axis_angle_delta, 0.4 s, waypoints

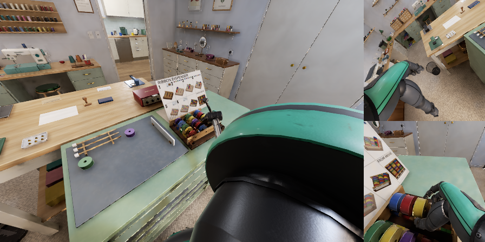R 407 -679 58, 62 -13 -77, -19 -98 0, 36, tips 15 11 124, 15 81 126, 7 45 63, -10 43 56, -22 42 51. L 396 451 455, 0 0 -100, -100 0 0, 96, tips 15 12 123, 21 -106 124, 4 -106 125, -13 -107 122, -28 -104 102. Base. Head -48 37. Camera 102 -65 563, 50 -59 -63, -74 -67 4

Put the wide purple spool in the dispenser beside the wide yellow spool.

right position: 0.0 0.0 0.0; gripper: 4.6; thumb: 0.0 -0.6 0.0; index: 0.0 0.8 0.0; middle: 0.0 -0.2 0.8; ring: 0.0 -0.2 0.6; little: 0.1 -0.2 0.4
left position: 0.0 0.0 0.0; rotation: -0.46 0.01 -0.89 0.2
base: 0.0 0.0 0.0
